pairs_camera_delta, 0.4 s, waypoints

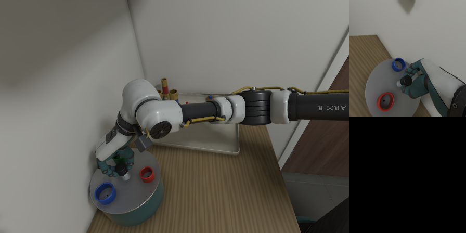R -149 144 485, 9 74 67, -95 26 -16, 24, tips 15 27 124, 24 65 126, 6 66 126, -10 40 61, -21 40 55. Base. Camera 1325, -9 -74 -67

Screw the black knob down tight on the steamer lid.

position x=+0 y=+0 z=+1 rotation rx=+4.6 ry=+38.7 rz=+35.2 grip=-15 thumb thumb_x=+2 thumb_y=+19 thumb_z=-5 index index_x=-2 index_y=-12 index_z=-3 middle middle_x=+0 middle_y=-12 middle_z=-4 ring ring_x=+0 ring_y=+1 ring_z=-4 little little_x=+0 little_y=+2 little_z=-3 | base forward=+0 left=+0 turn_left=+0.0
